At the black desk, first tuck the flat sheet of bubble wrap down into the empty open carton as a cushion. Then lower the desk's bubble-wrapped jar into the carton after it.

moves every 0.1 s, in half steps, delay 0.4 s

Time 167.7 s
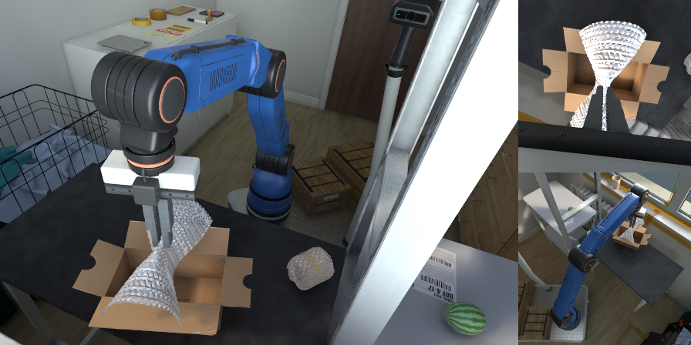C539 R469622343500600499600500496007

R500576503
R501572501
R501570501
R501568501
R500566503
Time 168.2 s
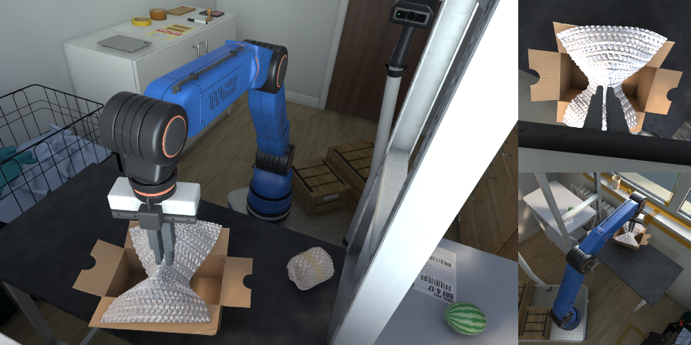C539 R469640344500600500600500497007

R500560503
R500548503
R501536501
R501528501
R503524503500498500540
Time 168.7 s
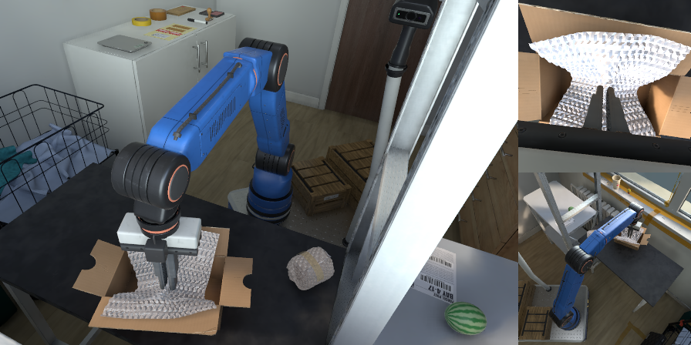C539 R469658344500600500600500497007

R501512501500498500540
R501500501500500500540
R500496503500500500540
R500496503500500500540
R500496503500500500540
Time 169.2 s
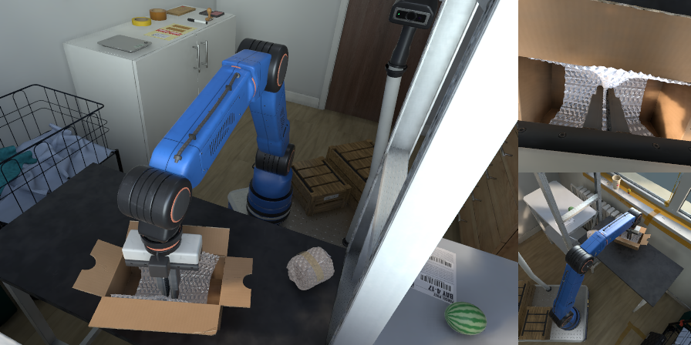C539 R469667344500600500600500498007

R501494501500500500540
R501496501500500500540
R501496501500500500540
R500496503500500500540
R500496503500500500540
